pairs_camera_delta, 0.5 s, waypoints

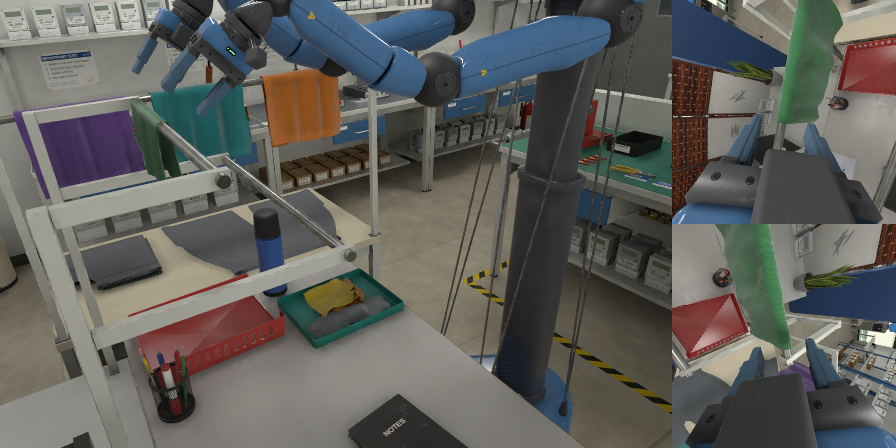R -361 -291 968, -51 86 6, -69 -37 -62, 60. L -250 -214 811, -70 69 19, 63 46 62, 61. Base. Camera 834, -5 -89 -45

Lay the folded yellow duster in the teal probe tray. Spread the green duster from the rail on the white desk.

R: position x=-3 y=+1 z=-2 | L: position x=-3 y=+1 z=-2 rotation rx=+0.1 ry=+0.0 rz=-0.1 | base forward=+0 left=+0 turn_left=+0.0
